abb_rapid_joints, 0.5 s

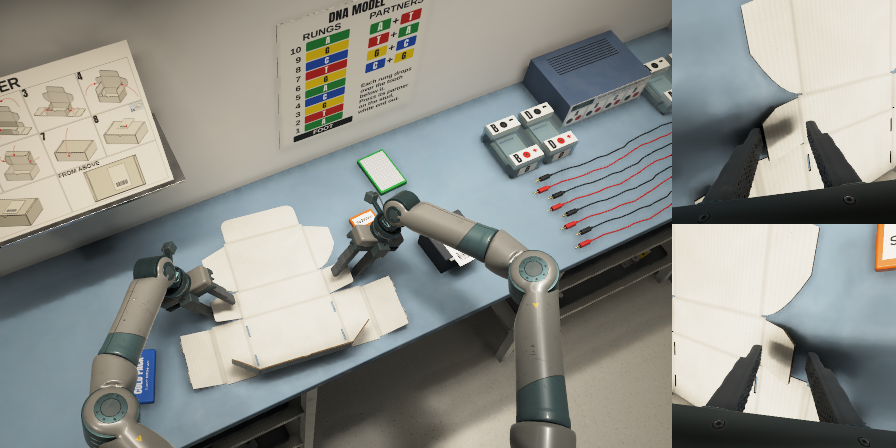R joints 94 29 -107 68 124 -62 29, 747 -125 36, 0 47 -88, -1 -88 -47, 56. L joints 92 35 -103 65 123 -69 21, 750 204 38, -1 -46 -89, -1 -89 47, 56. Torso joints 619. Base. Camera -51 261 1685, 48 -21 -85, -32 -94 5
T_ROB_R: MoveAbsJ [94.4,28.9,-106.9,67.6,124.1,-62.5,28.9], vmax, fine, tool0;
T_ROB_R: g_MoveTo 55.9;
T_ROB_L: MoveAbsJ [92.5,34.7,-103.0,64.6,123.0,-68.6,21.4], vmax, fine, tool0;
T_ROB_L: g_MoveTo 55.9;
Set_torso [619.0];
Set_base [0.0,0.0,0.0];

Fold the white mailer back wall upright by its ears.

T_ROB_R: MoveAbsJ [88.3,27.8,-99.9,60.9,131.1,-65.4,20.5], vmax, fine, tool0;
T_ROB_R: g_MoveTo 37.9;
T_ROB_L: MoveAbsJ [87.0,32.6,-97.1,56.6,131.0,-72.4,13.1], vmax, fine, tool0;
T_ROB_L: g_MoveTo 37.9;
Set_torso [620.7];
Set_base [-0.1,0.0,0.0];
